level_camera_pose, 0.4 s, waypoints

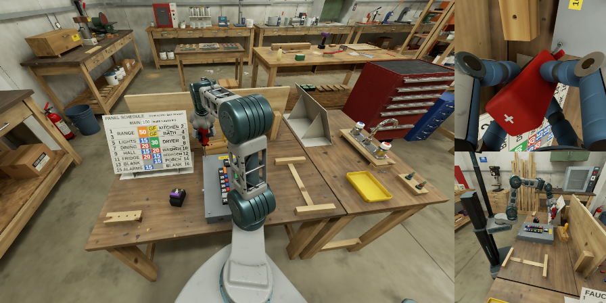R -119 500 679, -10 93 36, -54 25 -80, 37, tips 0 -28 156, 28 0 157, 0 28 158, -28 0 157. Base. Head -38 43. Camera 753, 0 68 73, 100 0 0
R470625420490593536446525420037t500500500i500500500m500500500r500500500 B500500500 E500500

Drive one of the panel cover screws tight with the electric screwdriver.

R470627420490593535446524419022t500531482i453502465m500450462r547501465
